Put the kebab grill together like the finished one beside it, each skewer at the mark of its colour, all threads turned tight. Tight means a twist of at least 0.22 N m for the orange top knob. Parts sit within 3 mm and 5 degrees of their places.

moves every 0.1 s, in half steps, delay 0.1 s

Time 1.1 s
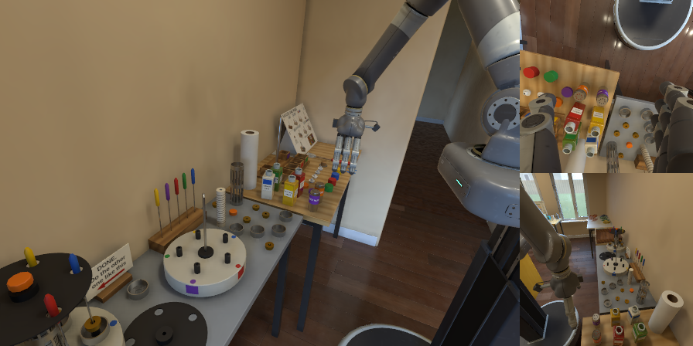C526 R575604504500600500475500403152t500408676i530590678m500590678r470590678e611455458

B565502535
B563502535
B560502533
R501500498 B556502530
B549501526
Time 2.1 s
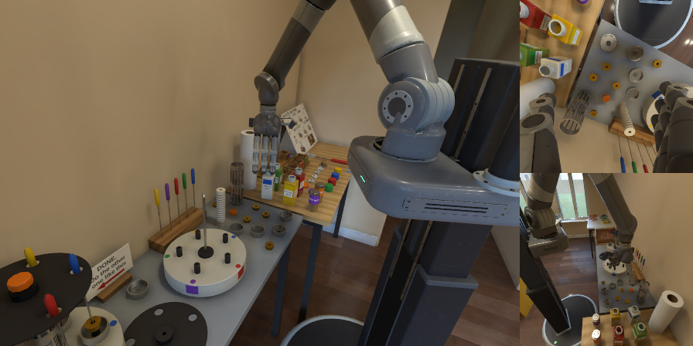C526 R506604496500600500494500400152t500408676i530590678m500590678r470590678e551455458

hold
hold
hold
hold
hold
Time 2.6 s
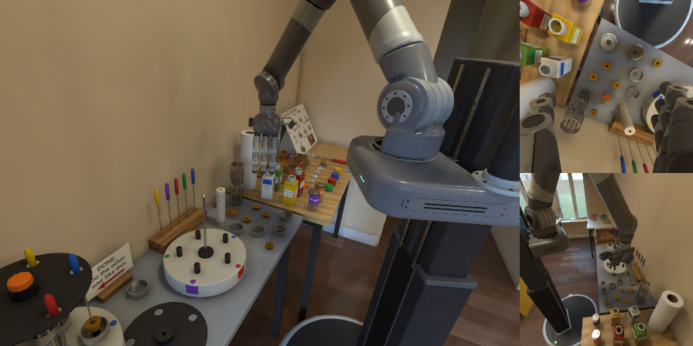C526 R507604496500600500494500400152t500408676i530590678m500590678r470590678e551455458

R506518492t500504500i500496500m500496500r500496500
R511540481t500512500i500488500m500488500r500488500
R519564469500502500500
R526582460500504500500t500510499i500490499m500490499r500490499
R531594453t500508499i500490499m500490499r500490499
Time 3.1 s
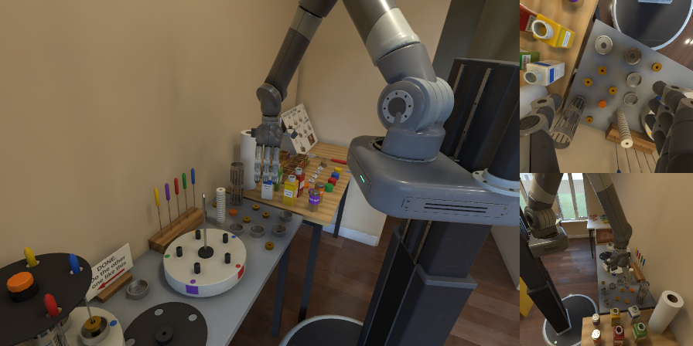C526 R511617490500600500492500400135t500420676i530577678m500577678r470577678e546460462

R533598447502502501500t500507500i500489500m500489500r500489500
R535598444502504501500t500506500i500488500m500488500r500488500
R535594444500504500500t500507500i500487500m500487500r500487500
R534588446500502500500t500507500i500488500m500488500r500488500
R532578452500502500500t500508499i500488500m500488500r500488500
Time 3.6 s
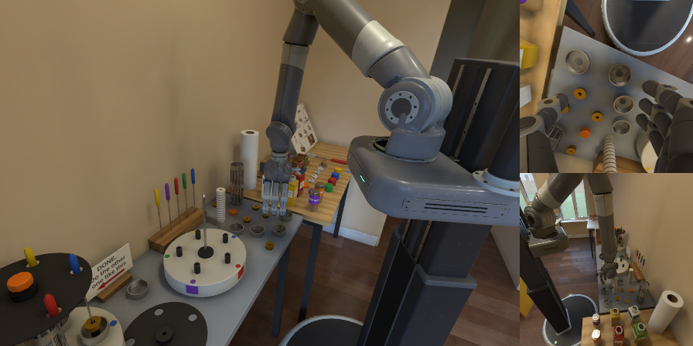C526 R520644475500600500489500401107t500429676i530559678m500559678r470559678e529477467

R524558463502502501500t500509499i500488500m500488500r500488500
R516536474502502501500t500510499i500488500m500488500r500488500
R509516487t500510500i500495500m500495500r500495500
Rt500511500i500495500m500495500r500495500
R500500500t500511500i500497500m500497500r500497500
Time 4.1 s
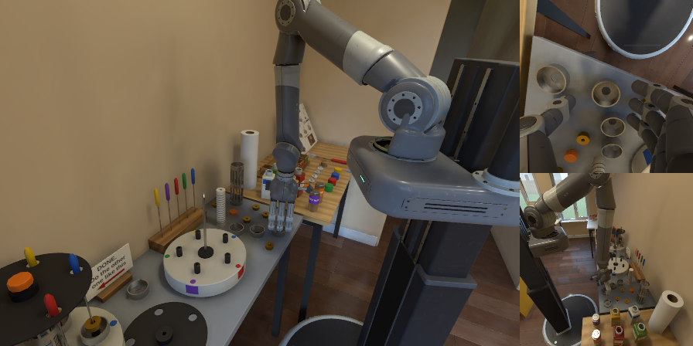C526 R524653469500600500488500401081t500442676i530547678m500547678r470547678e522485467

Rt500511500
Rt500503500i500498500m500498500r500498500
Rt500511499i500493499m500493499r500493499
Rt500502500i500499500m500499500r500499500
R500510500t500513498i500494499m500494499r500494499
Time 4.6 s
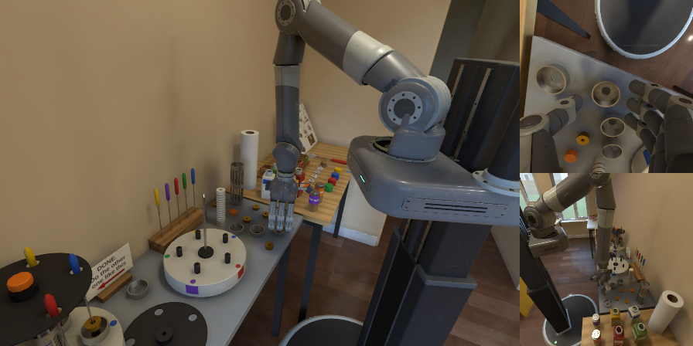C526 R524653469500600500488500401063t500454675i530541678m500541678r470541678e522485467

R500522500498500499500t500500501i500503501m500503501r500503501
R497532500
R498538499t500496501
R500534500i500502500m500502500r500502500
R500522500
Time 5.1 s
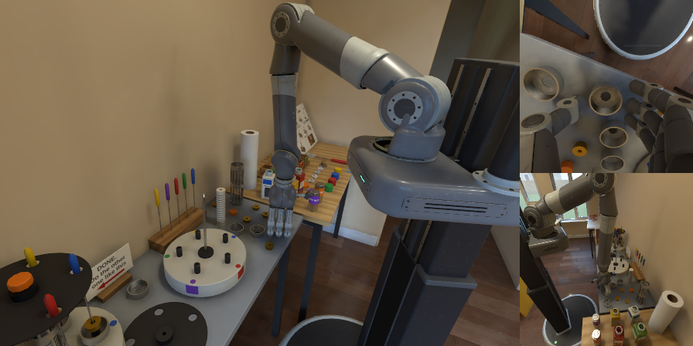C526 R524662469500600499488499401065t500455676i530543678m500543678r470543678e519494469

R500512500
hold
hold
Rt500503500m500499500
Rt500509500m500491500
hold
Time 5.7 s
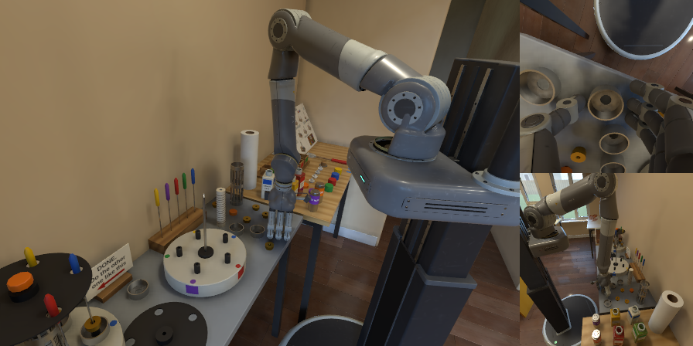C526 R524663469500600499488499401062t500457676i530544678m500542678r470544678e518496469

hold
hold
Rt500505499m500495499
Rt500506499m500492499
Rt500508499m500490498
Rt500509499m500487498
Rm500486497
Rt500509498m500484496
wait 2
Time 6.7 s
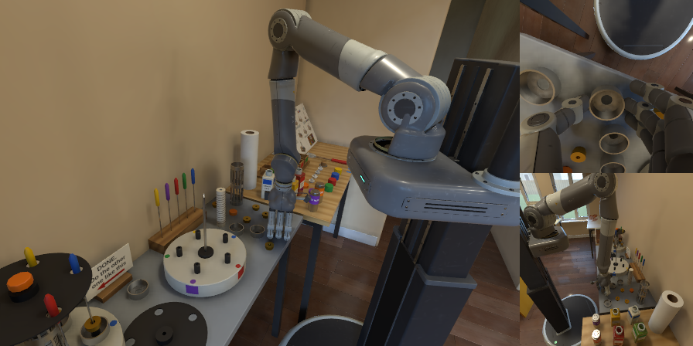C526 R524663469500600499488499401050t500463676i530544678m500536678r470544678e518496469

R496486495
R491470489
R478454472
R465444456
R453436442
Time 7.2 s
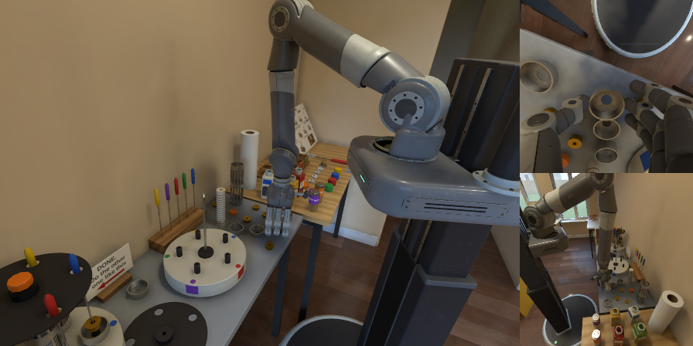C526 R519654463500600500488499401050t500463676i530544678m500536678r470544678e517486461

R447432433
R442434427
R440442423
R435456419498500499500
R433470415
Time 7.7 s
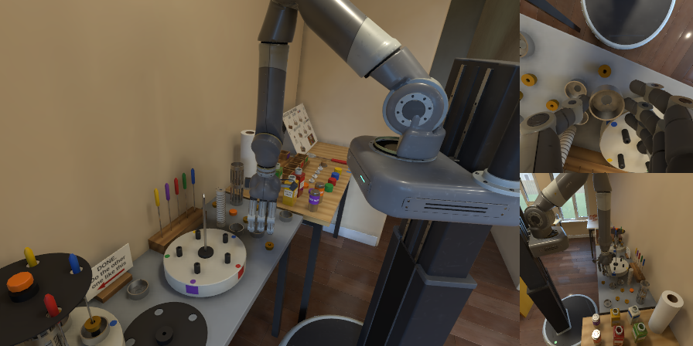C526 R503637442500600499488499401050t500463676i530544678m500536678r470544678e514470438

R429486413
R430500411498500499500
R434510416e467516422
R442514427e469520429
R458514445e479520453
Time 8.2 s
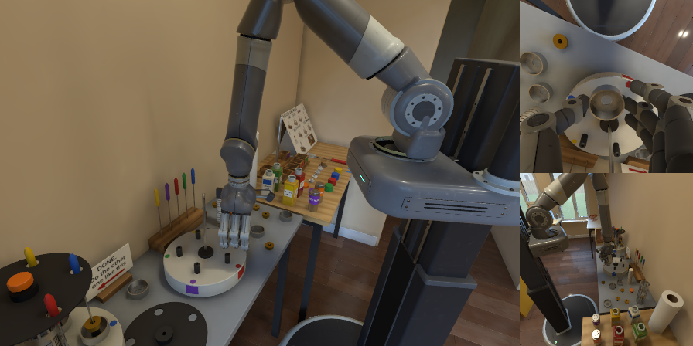C526 R484637418501600499487499401050t500463676i530544678m500536678r470544678e506472416

R474512467e487516474
R488506486e494508491
Re499502502
R500500500
hold
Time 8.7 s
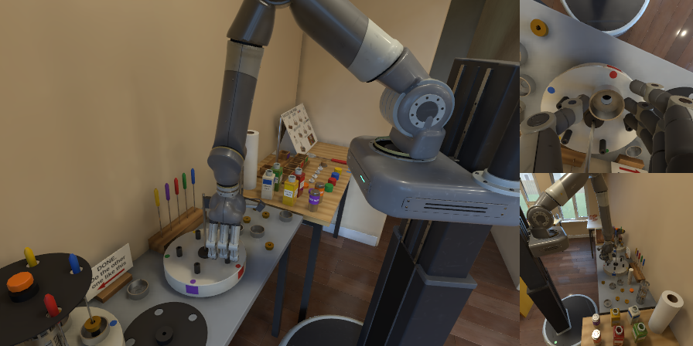C526 R481639414501600499488499401050t500463676i530544678m500536678r470544678e504474412

hold
R500508500
R500518500
R500524500
R498526499
R500528500
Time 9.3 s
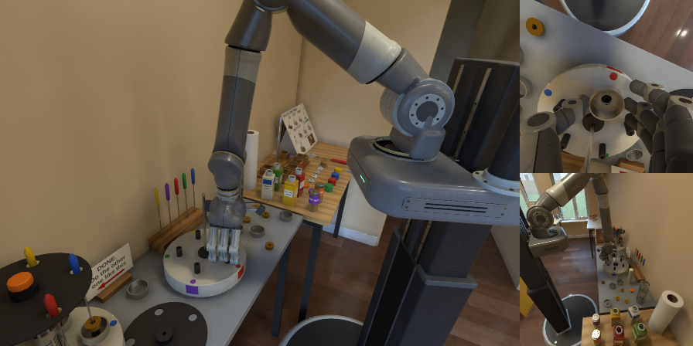C526 R480643414501600499488499401050t500463676i530544678m500536678r470544678e501478413

R500530500
R500524500
R500516500
R500508500
hold
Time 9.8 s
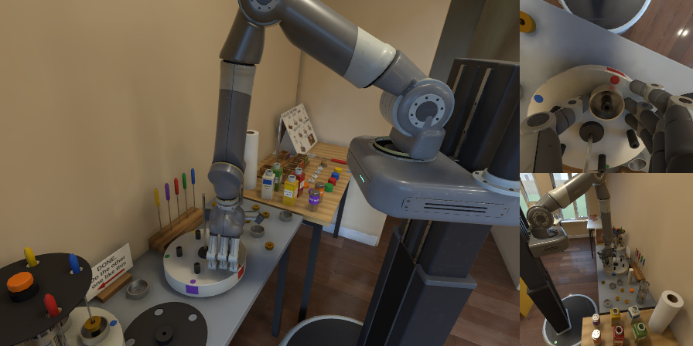C526 R480650414501600499488499401050t500463676i530544678m500536678r470544678e498484414

R500500500
hold
Rt500501500m500499500
Rt500501500
Rt500499500i500501500m500501500r500501500
Rt500498500i500503500m500501500r500503500
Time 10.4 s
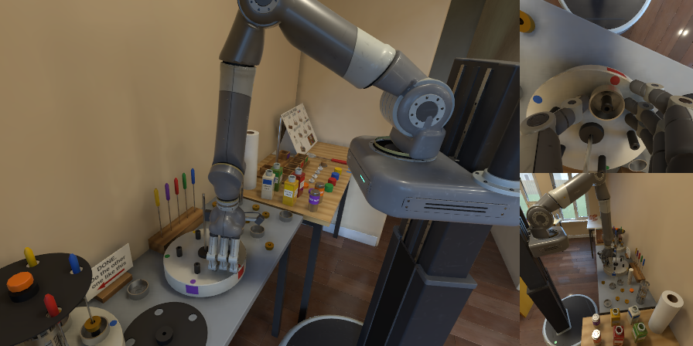C526 R480650414501600499488499401054t500461676i530544678m500538679r470544678e498484414

Rt500497500i500504500m500502500r500504500
Rt500496500i500505500m500504500r500505500
Rt500496500i500502500r500502500
Rt500494500i500498500m500504500r500498500
R500496500i500496500r500496500
R498480499i500496500r500496500
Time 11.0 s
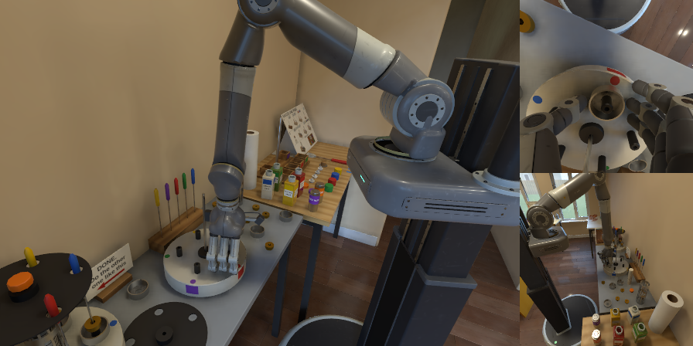C526 R480650414501600499488499401064t500456676i530546678m500543679r470546678e499483414

R496462495
R484456481501502498500
R468456465501506498500
R446464442500508500500
R430476426500508500500
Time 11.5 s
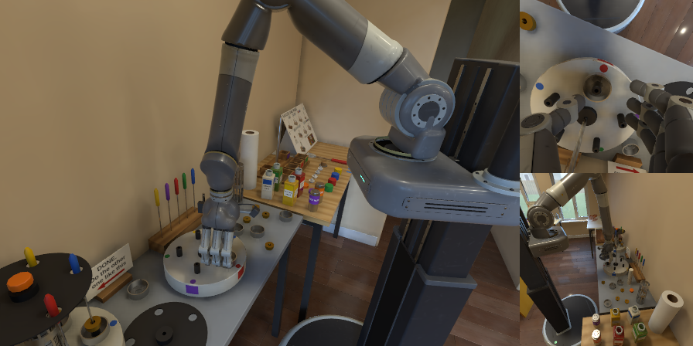C526 R473639406501600499484499401066t500454676i530544678m500543678r470544678e503475405

R417490427502510501500
R408500440502512501500
R400510461500510500500
R394518484500510500500
R391528506500510500500
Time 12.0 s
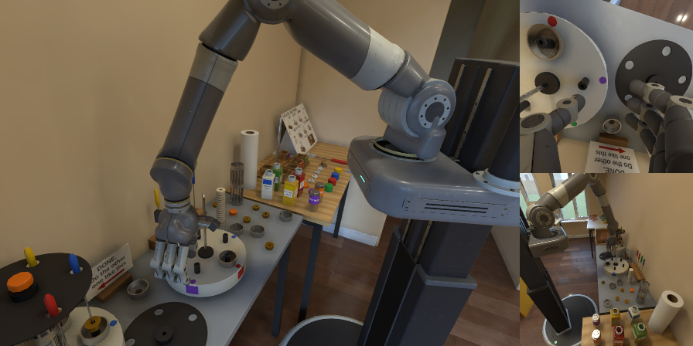C526 R447639392501600500474500403066t500454676i530544678m500543678r470544678e498486392

R390536517500510503500
R398546516500508503500
R411550511500506503500e470596501
R437544502e480578498
R463534496e488552499
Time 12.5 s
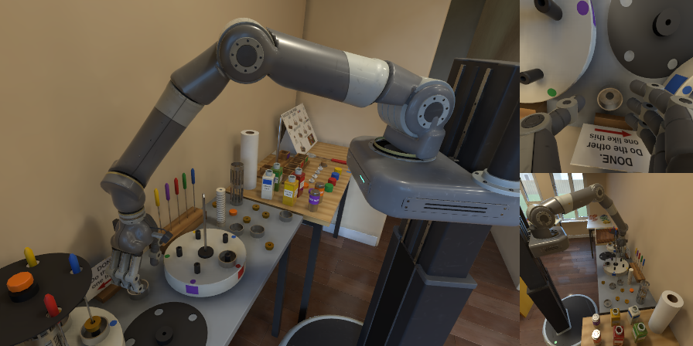C526 R421651394502600500467501405066t500454676i530544678m500543678r470544678e489511393

R483518500
hold
hold
hold
R500514500499502502500
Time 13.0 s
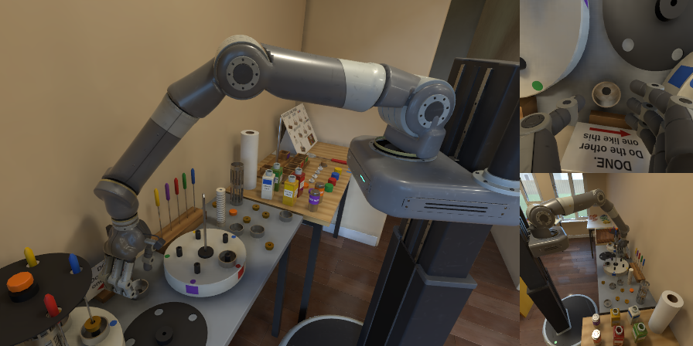C526 R419653394500600500468500405066t500454676i530544678m500543678r470544678e489514393

R498528499
R498538499
R498536499
R500528500
R500518500
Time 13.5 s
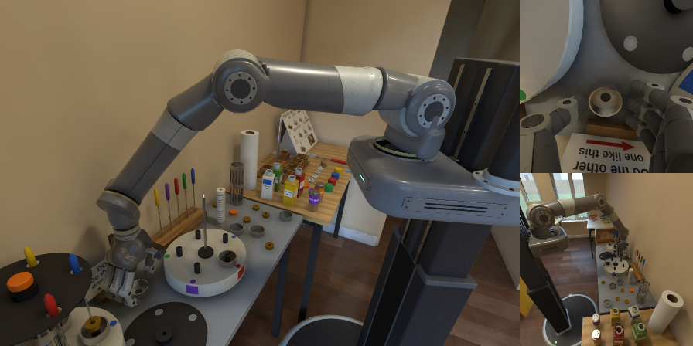C526 R419662394500600500467500406066t500454676i530544678m500543678r470544678e487522394

R500510500
hold
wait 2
Rt500509500m500491500
hold
hold
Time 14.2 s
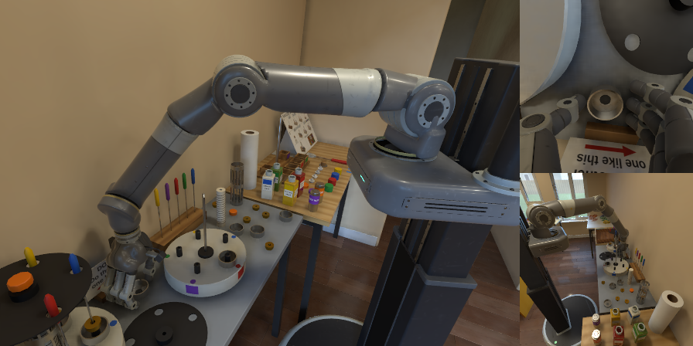C526 R419663394500600500467500406055t500459676i530544678m500538679r470544678e487523394

hold
Rt500505499m500496499
Rt500506499m500494499
Rt500508498m500492498
Rt500509497m500491497
Rt500509497m500490497
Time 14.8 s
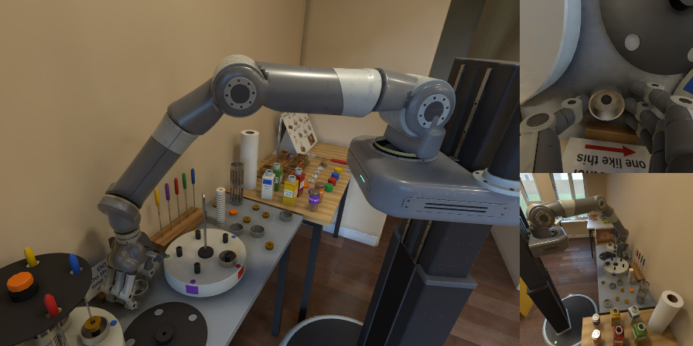C526 R419663394500600500467500406051t500463676i530544678m500537679r470544678e487523394

Rt500509497m500488497
hold
hold
R502482501
R504462505
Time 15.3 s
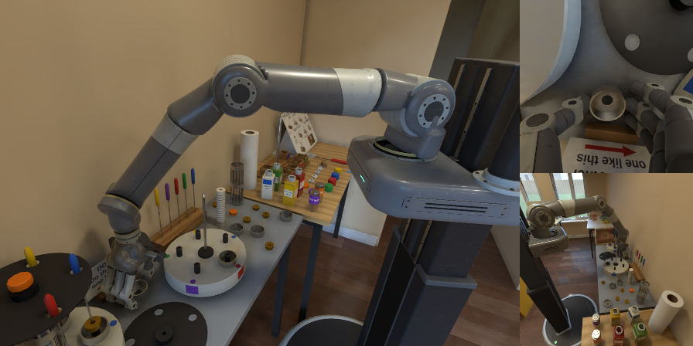C526 R419663394500600500467500406050t500464675i530544678m500538678r470544678e487521394

R512444514
R523434523498500499500
R537430538
R551432553498500499500
R559440562
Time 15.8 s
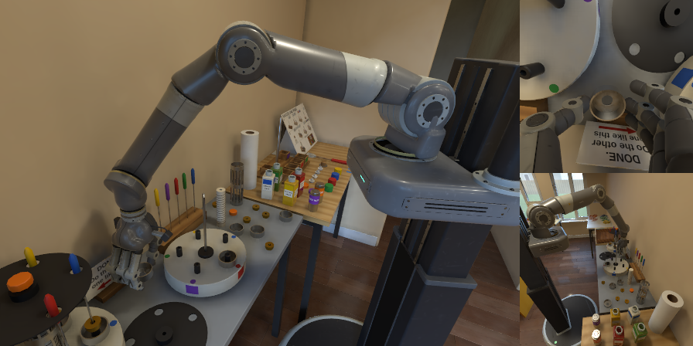C526 R425646401499600499467499406050t500464675i530544678m500538678r470544678e491500400

R561452563498500499500
R557472558498500499500e521450539
R552492551498500499500e516470533
R540506541
R525510527
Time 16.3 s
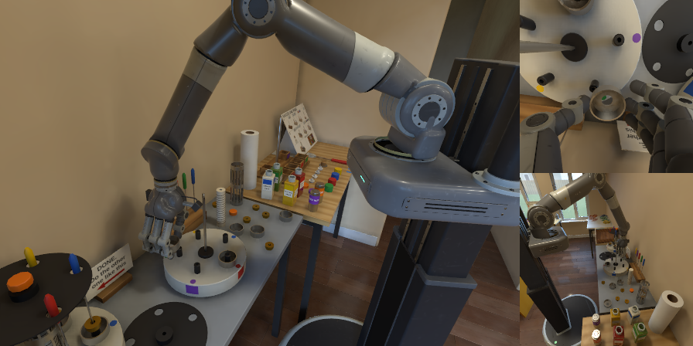C526 R441638417499600497467497406050t500464675i530544678m500538678r470544678e497487410

R512508514
hold
hold
hold
R499512502
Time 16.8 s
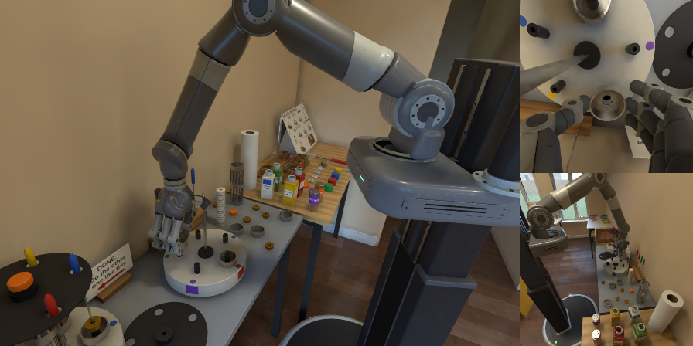C526 R443639419499600497467497406050t500464675i530544678m500538678r470544678e496487411

R499526502
R500536500
R500538500
R503532500
R500522500
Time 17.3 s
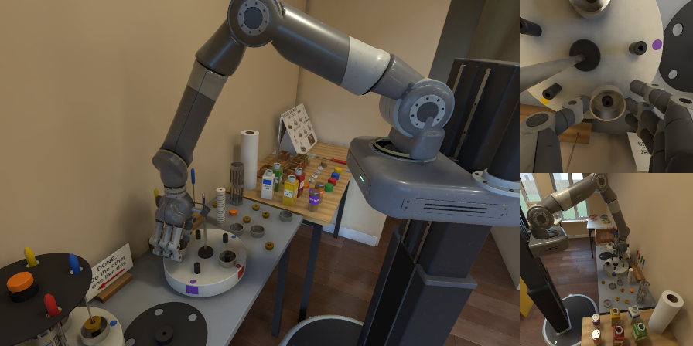C526 R443648419500600497467497406050t500464675i530544678m500538678r470544678e493494412

R500512500
hold
hold
Rt500499501m500498500
Rm500499500
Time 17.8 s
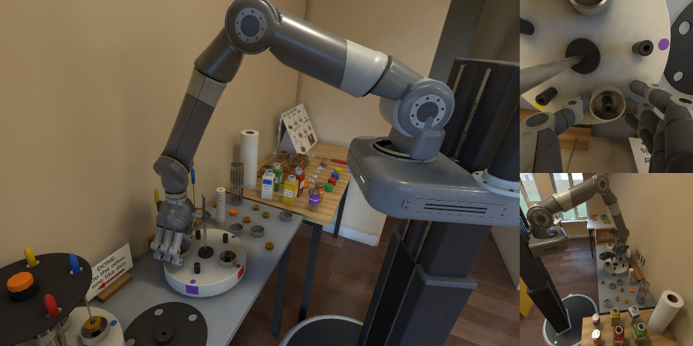C526 R443650419499600497467497406050t500464675i530544678m500538678r470544678e493496412

Rt500499500i500501500m500501500r500501500
Rt500499499i500503500m500502500r500503500
Rt500498499i500504500m500503500r500504500
Rt500497500i500503500m500503500r500503500
Rt500497500i500499500m500503500r500499500
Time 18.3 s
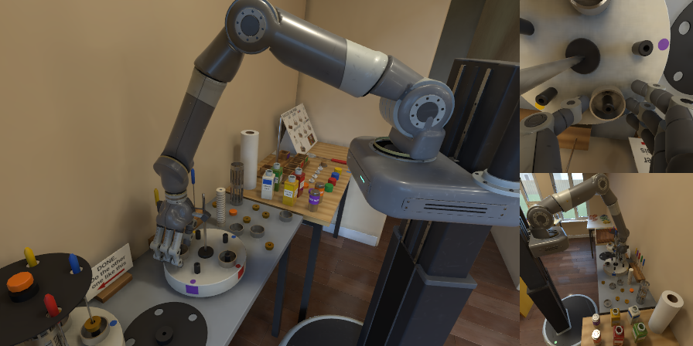C526 R443650419499600497467497406057t500461675i530547678m500541678r470547678e493496412

R500498500t500494501i500497500m500503500r500497500
R500480500
R500458500
R500432500
R502416501t500498500i500499500r500499500
R503418510
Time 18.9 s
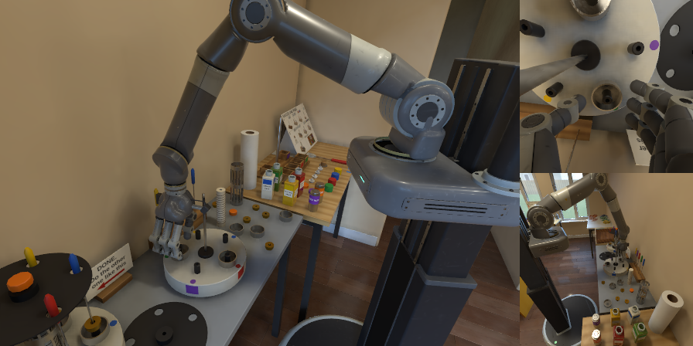C526 R443638419499600497467497406064t500456676i530544678m500543678r470545678e498484412

R507430522
R513444544e525460513
R521456564
R529466584
R537474600501500498500
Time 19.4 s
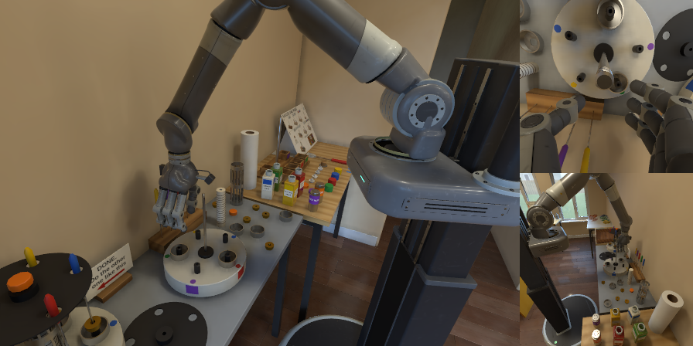C526 R447622431499600497467497406066t500454676i530544678m500543678r470544678e506473419

R546480601
R557488592
R568498577501500498500
R582510561
R593522542
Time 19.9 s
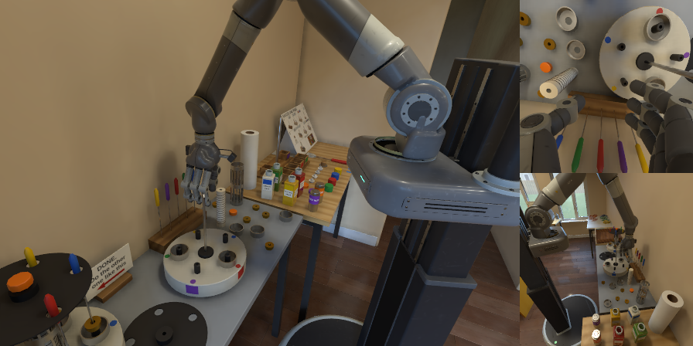C526 R463619456500600498467498405066t500454676i530544678m500543678r470544678e514468433

R602534526503500500500
R603544517
R600554512
R590570512501500498500
R576582514
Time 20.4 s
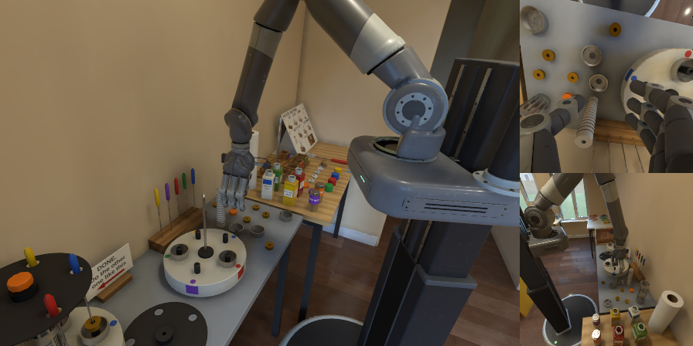C526 R490631462500600499467499406066t500454676i530544678m500543678r470544678e518470446

R558586515
R542582513
R527564510
R513542506
R505520503
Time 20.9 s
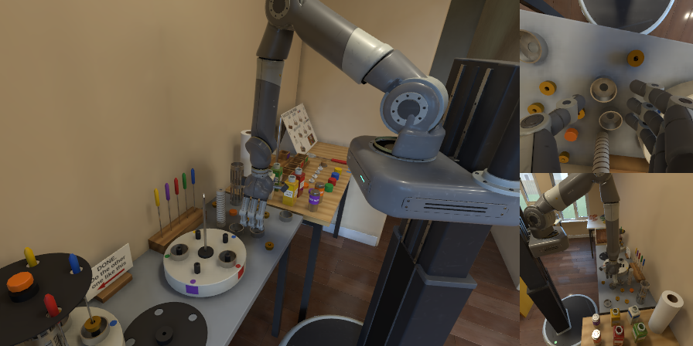C526 R503652466500600499467500405066t500454676i530544678m500543678r470544678e514486458

hold
hold
hold
R497514500
R497528500
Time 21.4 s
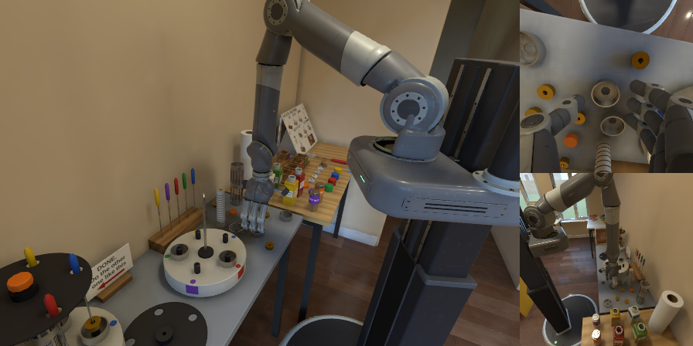C526 R503655466500600500467500406066t500454676i530544678m500543678r470544678e514487458

R499536502
R500536500
R501528498
R500518500
R500510500
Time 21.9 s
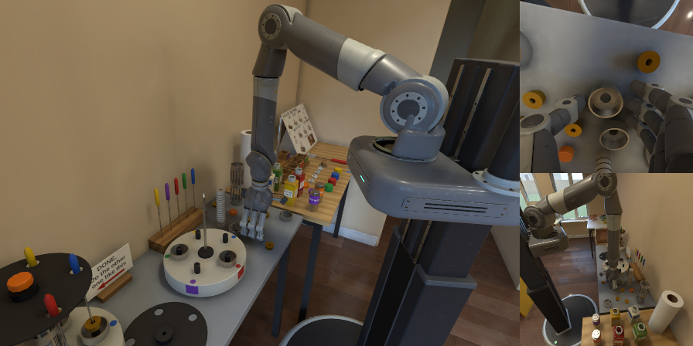C526 R503663466500600500467500406066t500454676i530544678m500543678r470544678e511495461

hold
hold
Rt500509500m500491500
hold
hold
hold
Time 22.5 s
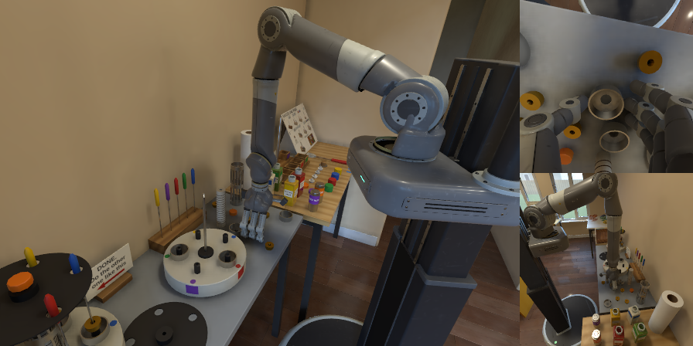C526 R503663466500600500467500406052t500461676i530544678m500537678r470544678e511496461

Rt500505500m500496500
Rt500506500m500494499
Rt500507499m500491498
Rt500508499m500489498
Rm500487497
Rt500509498m500486497
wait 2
R497482493
R493462483
R491442457500502500500
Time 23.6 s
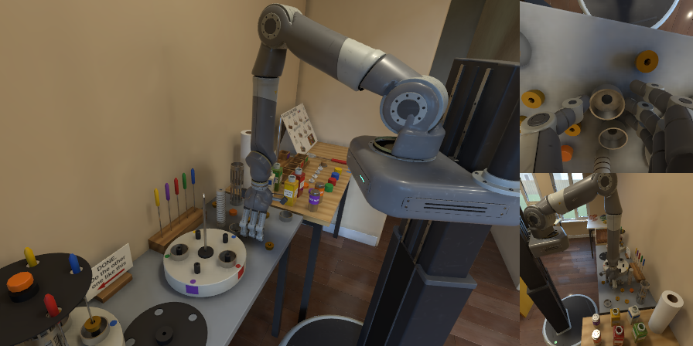C526 R502659464500600500467500405050t500463676i530544678m500537678r470544678e511492458

R493432431500506500500
R499434408500506500500
R505444393501508498500
R509454384501510498500
R507462380498510499500
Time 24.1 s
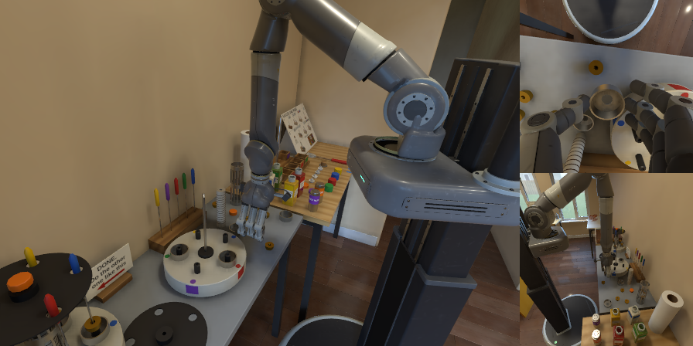C526 R502642438500600500461500408050t500463676i530544678m500537678r470544678e509475435

R491466388498510499500
R471466399498510499500
R447464413498512499500
R425464430498512499500e508480393
R404466449498510499500e506492399
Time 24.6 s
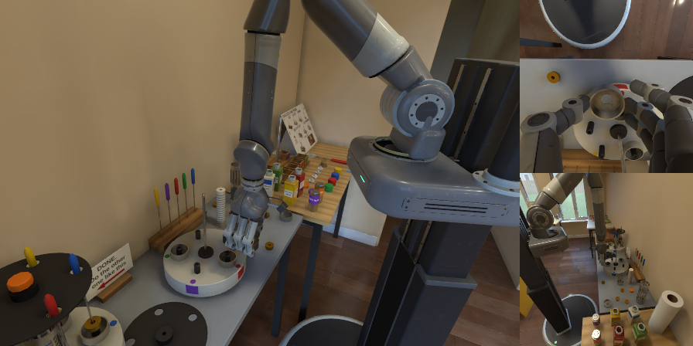C526 R492633412501600500450500413050t500463676i530544678m500537678r470544678e510466407

R387472459500510500500e501506420
R388484472501510498500e488522440
R396498477500508500500e478536455
R421520483500506500500
R446538489500504500500
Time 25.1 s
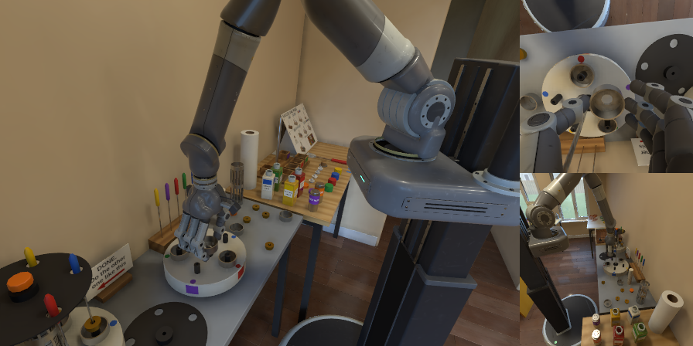C526 R464630404502600500443501418050t500463676i530544678m500537678r470544678e506474390

R469544495499502502500
R486540500
R497524500
hold
hold
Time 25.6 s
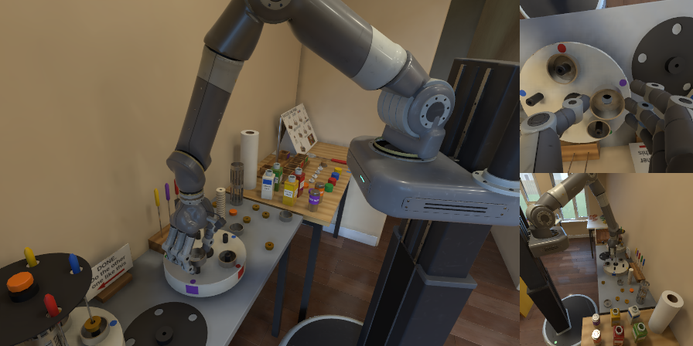C526 R459639403501600499443500418050t500463676i530544678m500537678r470544678e501481391

hold
hold
hold
R501510498
R501520498
R500524500
